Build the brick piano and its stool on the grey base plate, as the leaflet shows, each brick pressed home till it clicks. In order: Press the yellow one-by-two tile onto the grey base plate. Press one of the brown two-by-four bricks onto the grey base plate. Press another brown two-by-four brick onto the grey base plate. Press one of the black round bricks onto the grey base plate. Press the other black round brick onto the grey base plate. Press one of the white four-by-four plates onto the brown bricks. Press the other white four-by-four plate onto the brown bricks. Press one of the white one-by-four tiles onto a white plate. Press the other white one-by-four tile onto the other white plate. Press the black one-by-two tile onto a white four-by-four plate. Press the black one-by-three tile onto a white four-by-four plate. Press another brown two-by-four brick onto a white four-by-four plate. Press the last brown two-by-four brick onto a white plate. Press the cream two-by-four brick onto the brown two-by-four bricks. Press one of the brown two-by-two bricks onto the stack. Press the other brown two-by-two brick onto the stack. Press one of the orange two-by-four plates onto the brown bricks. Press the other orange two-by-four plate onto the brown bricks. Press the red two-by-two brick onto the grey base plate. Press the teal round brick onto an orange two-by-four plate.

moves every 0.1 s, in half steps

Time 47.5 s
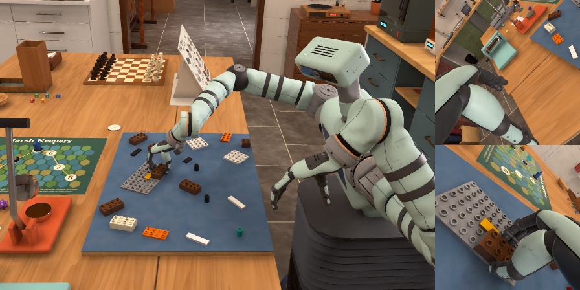C530 R457684528499600498407500536030t513517605i519560605m505559605e521624583 L539618404500600500600500502080t513510603i518411604m503410605e606627376

R503492503t500498500i500502500m500502500
R501476501t500492500i500508500m500509500
R503458500500498500500t500493500
R511454497500488500500t500496500m500505500
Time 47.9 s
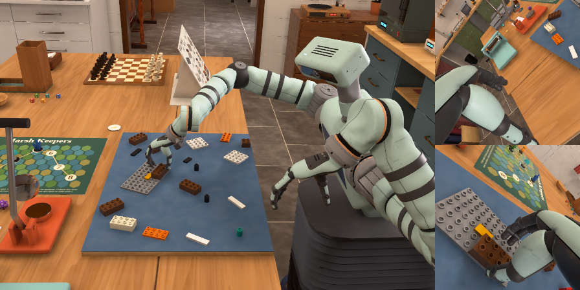C530 R458678528499600498406500534044t513511605i519567605m505567605e521621583 L539618404500600500600500502080t513510603i518411604m503410605e606627376

R519460490501476501500
R523472486501468501500i501500500
R526482483500464500500
R526490483500464500500
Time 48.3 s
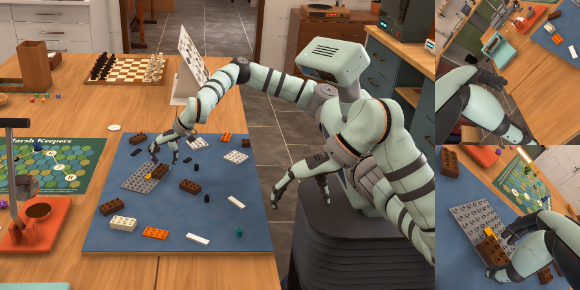C530 R463673524498600499400498509045t513510605i520567605m505567605e523619588 L539618404500600500600500502080t513510603i518411604m503410605e606627376

R526492486500464500500t500501500
R527494484501464499500e504506517
R526494483500464500500e504504514
R526496483500464500500
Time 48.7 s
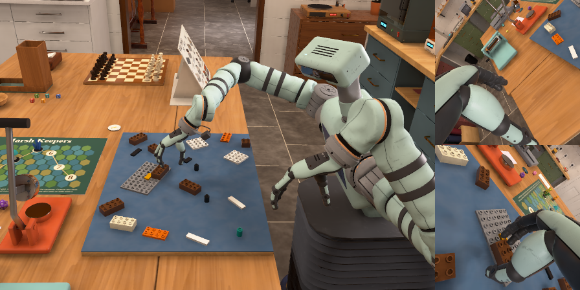C530 R468672520498600499402498481044t513511605i520567605m505567605e524620592 L539618404500600500600500502080t513510603i518411604m503410605e606627376

R527496484501464499500
R527498484500464500500
R527500484499464499500
R526500483499464499500
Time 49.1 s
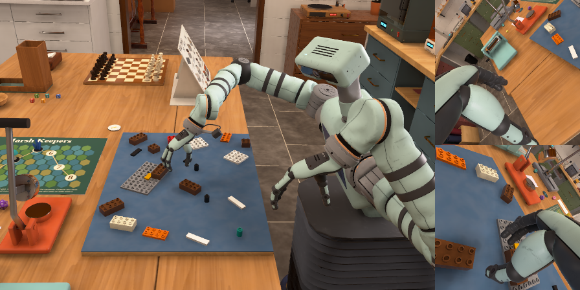C530 R474672516499600499411499455044t513511605i520567605m505567605e525622596 L539618404500600500600500502080t513510603i518411604m503410605e606627376

R526502483500464500500
R526502483500464500500
R527506484501464499500
R527508484501464499500
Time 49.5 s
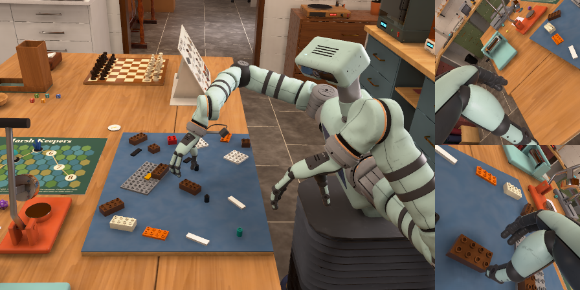C530 R479674512499600500427500432044t513511605i520567605m505567605e525626597 L539618404500600500600500502080t513510603i518411604m503410605e606627376

R525512484499466499500
R518520489499474499500
R512528495500484500500
R507518498
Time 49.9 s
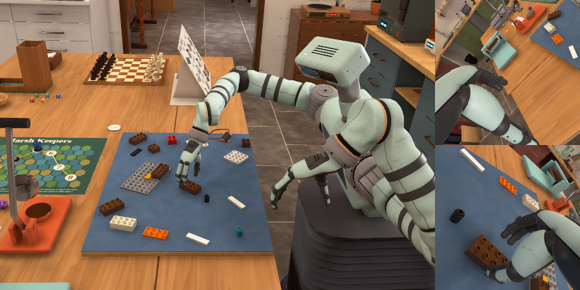C530 R483679510500600500440500420044t513511605i520567605m505567605e524630597 L539619404500600500600500502080t513510603i518411604m503410605e606627376

R504504501500498500500
hold
hold
R501510501
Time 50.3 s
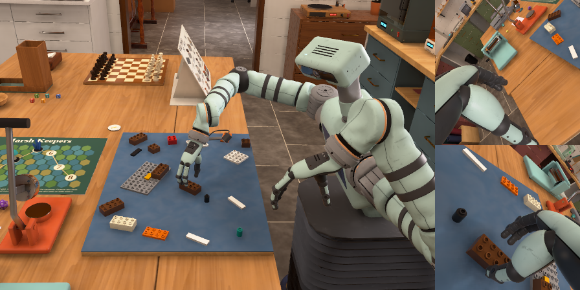C530 R483679510500600500440500420044t513511605i520567605m505567605e524631597 L539618404500600500600500502080t513510603i518411604m503410605e606627376

R500522503
R500524503
R501520501499502499500
R503510500
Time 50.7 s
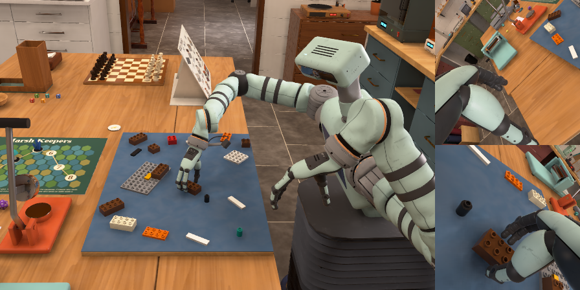C530 R482685510500600500439500420044t513511605i520567605m505567605e524634597 L539619404500600500600500502080t513510603i518411604m503410605e606627376

hold
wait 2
Rt500505500i500495500m501495500
hold
Rt500505500i500495500m500495500
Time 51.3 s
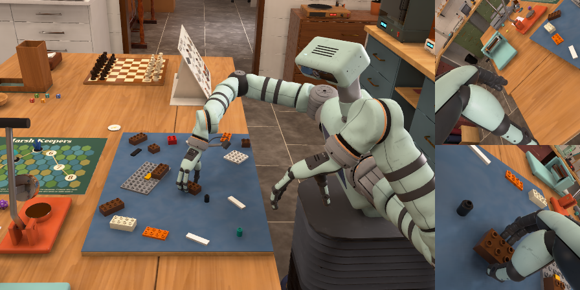C530 R483685510500600500439500420037t513514605i520564605m506564605e524634597 L539619404500600500600500502080t513510603i518411604m503410605e606627376

Rt500505500i500495500m500495500
Rt500504500i500495500m500495500
Rt500504500i500495500m500495500
Rt500500499m500499500
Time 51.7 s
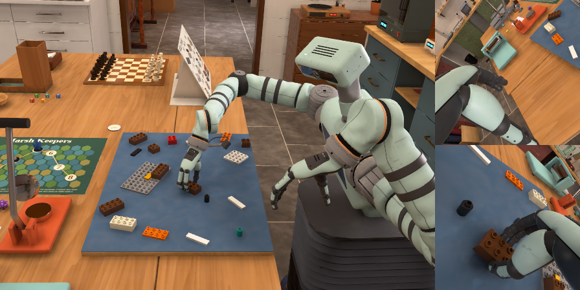C530 R483685510500600500439500420029t513517605i520559606m506559606e524634597 L539619404500600500600500502080t513510603i518411604m503410605e606627376

Rt501512497i499495499m500495498
Rt502525493i498490497m499489496
Rt503533488i498485495m499485494
R501486501
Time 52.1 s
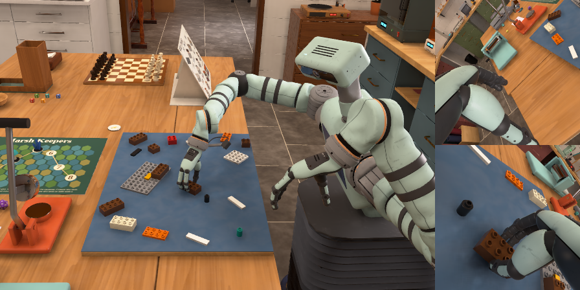C530 R483685510500600500439500420026t513520604i520558605m505558605e524634597 L539619404500600500600500502080t513510603i518411604m503410605e606627376

R501464501t503531488i498483495m500484494
R497448503500504500500
R492440503500512500500
R485448502500522500500
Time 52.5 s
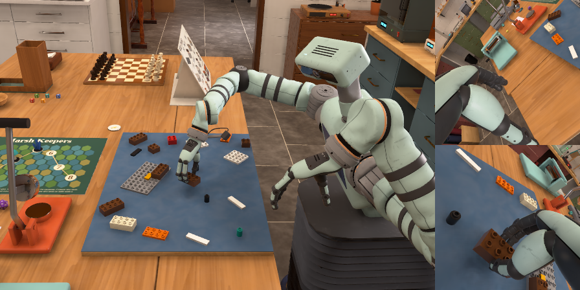C530 R482677510500600500437500422026t513520604i520558605m506558605e524629597 L539618404500600500600500502080t513510603i518411604m503410605e606627376

R478468504500530500500
R473482506500534500500e496476478
R472488504501536501500
R473490503501536501500
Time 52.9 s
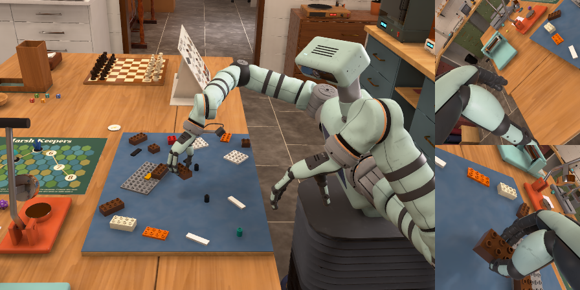C530 R475671510501600500419501441026t512520604i520558605m506558605e524623593 L539618404500600500600500502080t513510603i518411604m503410605e606627376

R472492504499538501500
R472494504499536501500
R472494504501536501500
R475496504501536501500
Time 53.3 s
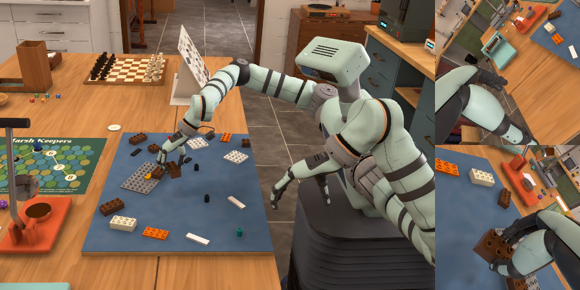C530 R469670511501600500406501467026t512520604i520558605m506558605e523620587 L539618404500600500600500502080t513510603i518411604m503410605e606627376

R475496504501536501500
R472498504500536500500
R472500504499536501500
R473500503500536503500
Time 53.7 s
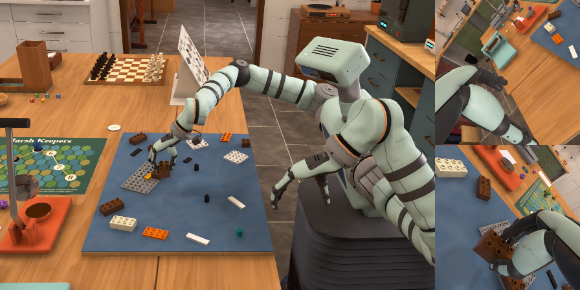C530 R462671511501600499400501494026t512520604i520558605m506558605e521619579 L539619404500600500600500502080t513510603i518411604m503410605e606627376

R475500504501536501500t505531487m498484493
R475502504500536500500
R472506504501536501500
R475514504501534501500
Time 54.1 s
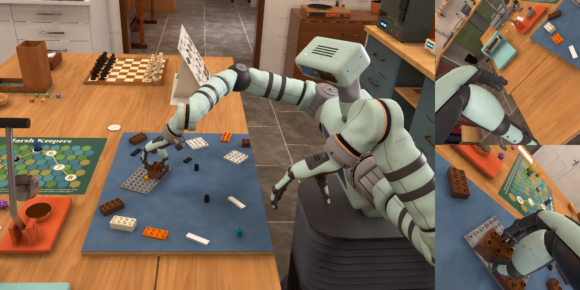C530 R456672512501600500402501519025t514520604i520558606m505558605e520619569 L539619404500600500600500502080t513510603i518411604m503410605e606627376

R478524504500530503500
R485532505500522503500
R495536503
R501526501t502531488
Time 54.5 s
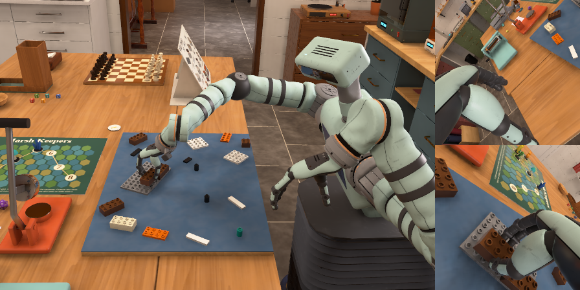C530 R451679512500600500408500538025t514520604i520558606m505558605e520624563 L539619404500600500600500502080t513510603i518411604m503410605e606627376

R504510501
hold
hold
hold
hold
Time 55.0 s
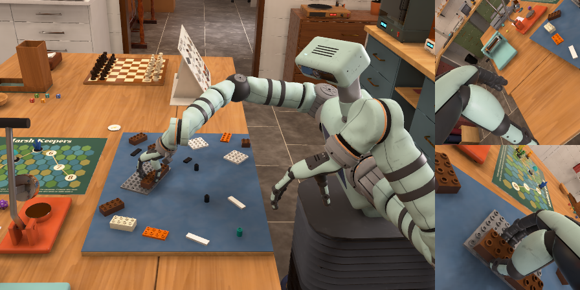C530 R452681512500600500407500538025t514520604i520558606m505558605e519625563 L539619404500600500600500502080t513510603i518411604m503410605e606627376

R502500507497496503500
R502504510496494504500
R503502508
R502500507
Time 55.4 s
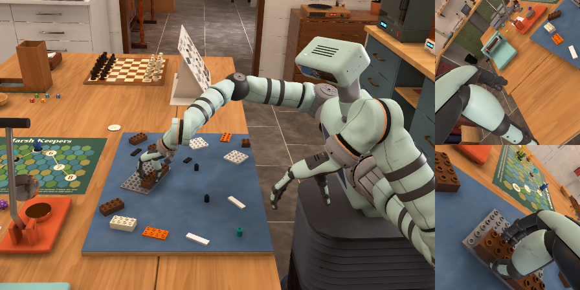C530 R451682513498600499407499535025t514520604i520558606m505558605e519625566 L539618404500600500600500502080t513510603i518411604m503410605e606627376

R502500504
R503500503
R503500503
R501500501
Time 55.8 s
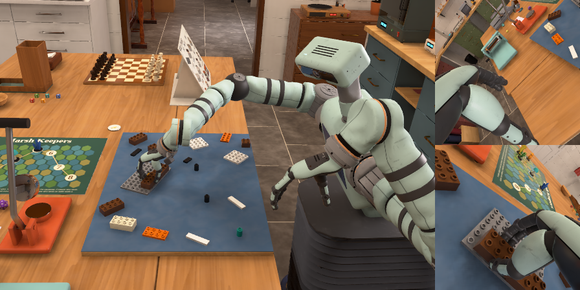C530 R451683514498600499407499536025t514520604i520558606m505558605e519625566 L539619404500600500600500502080t513510603i518411604m503410605e606627376

R501500501t501531488
R503502503e500500492
R503504503
R501508501
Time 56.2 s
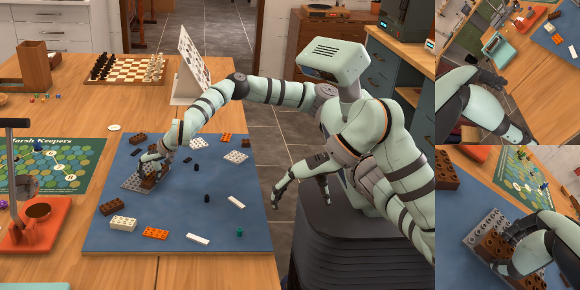C530 R451683514498600498407498536025t513520604i520558606m505558605e519625565 L539618404500600500600500502080t513510603i518411604m503410605e606627376

R501510501
R503512503
R501516501
R501518501
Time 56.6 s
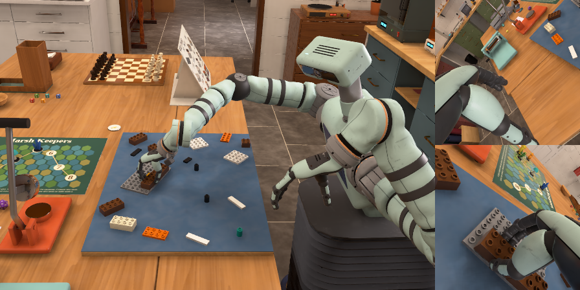C530 R451683514497600498407498536025t513520604i520558606m505558605e519625565 L540618404500600500600500502080t513510603i518411604m503410605e606627376

R501522501t503531487
R501524501
R503520503499498499500
R503518503
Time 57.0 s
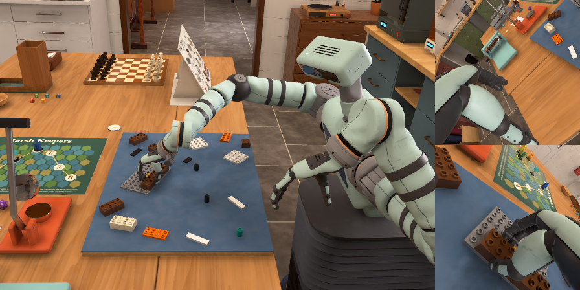C530 R451684514497600498406498535025t513520604i520558605m505558604e519626565 L540618404500600500600500502080t513510603i518411604m503410605e606627376

R501512501
R501508501
R501504501
R503500503
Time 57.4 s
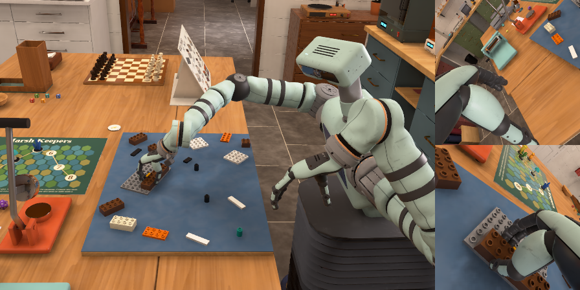C530 R451684514498600498406499535025t513520604i520558605m505557604e519626566 L539619404500600500600500502080t513510603i518411604m503410605e606627376

hold
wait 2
R503500500t501517496i499492498m500492498
Rt500499500i500499500m500499500
R503498503500500500500i500501500m500501500
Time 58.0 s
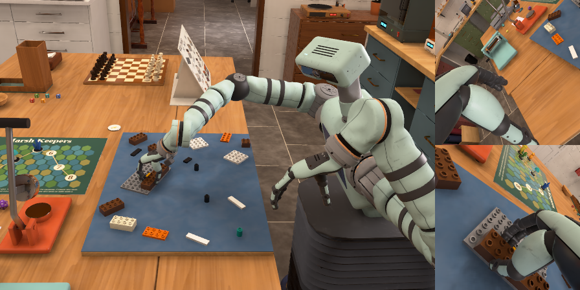C530 R451684514498600498406499535027t513519604i520558606m505558605e519625566 L539618404500600500600500502080t513510603i518411604m503410605e606627376

Rt500499500i500502500m500501500
R503496500t500499500i500502500m500502500
R504492501t500498500i500503500m500503500
R503484503t500494500i500505500m500507500
